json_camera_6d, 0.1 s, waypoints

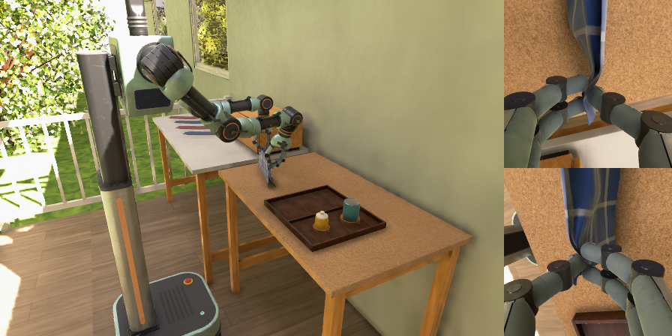R 93 -18 1479, -30 84 46, 94 20 26, 0, tips 0 -11 145, 12 2 146, -12 1 146. L 50 -95 1661, -4 94 35, -99 2 -15, 0, tips 0 7 143, 12 -8 146, -12 -7 145. Base. Camera 677, -2 -92 -39
{"right": {"position": [0.093, -0.018, 1.479], "rotation": [-0.124, -0.508, 0.852, 0.945, 0.202, 0.258], "gripper": 0.000, "thumb": [0.000, -0.011, 0.145], "index": [0.012, 0.002, 0.146], "middle": [-0.012, 0.001, 0.146]}, "left": {"position": [0.050, -0.095, 1.661], "rotation": [0.145, 0.348, -0.926, -0.989, 0.016, -0.149], "gripper": 0.000, "thumb": [0.000, 0.007, 0.143], "index": [0.012, -0.008, 0.146], "middle": [-0.012, -0.007, 0.145]}, "base": [0.000, 0.000, 0.000]}

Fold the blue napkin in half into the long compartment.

{"right": {"position": [0.060, -0.018, 1.488], "rotation": [0.045, -0.486, 0.873, 0.903, 0.393, 0.172], "gripper": 0.000, "thumb": [0.000, -0.002, 0.141], "index": [0.012, -0.005, 0.143], "middle": [-0.012, -0.006, 0.143]}, "left": {"position": [0.058, -0.100, 1.671], "rotation": [-0.017, 0.379, -0.925, -1.000, -0.030, 0.006], "gripper": 0.000, "thumb": [0.000, 0.002, 0.141], "index": [0.012, -0.003, 0.143], "middle": [-0.012, -0.002, 0.143]}, "base": [0.000, 0.000, 0.000]}
